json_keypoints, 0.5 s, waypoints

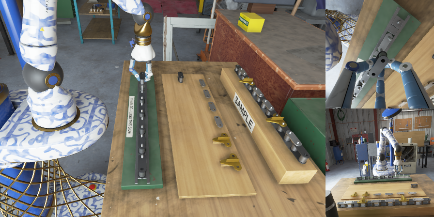R 367 177 78, 0 0 -100, 100 1 0, 9, tips 0 -15 146, 9 8 143, -8 8 143. Base. Camera 382 -628 533, 7 79 -60, 100 -5 5
{"arm": {"points": [366.4, 176.7, 198.1, 352.3, 176.4, 78.1, 381.3, 176.8, 78.2], "thumb": [0.0, -14.6, 145.7], "index": [9.0, 7.8, 143.5], "middle": [-8.0, 7.6, 143.3]}, "base": [0.0, 0.0, 0.000]}

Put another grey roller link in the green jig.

{"arm": {"points": [367.0, 174.3, 191.9, 355.6, 174.6, 72.0, 375.6, 175.4, 71.8], "thumb": [0.0, -9.4, 143.7], "index": [8.0, 4.7, 142.5], "middle": [-6.8, 4.1, 142.2]}, "base": [-0.2, 0.3, 0.000]}
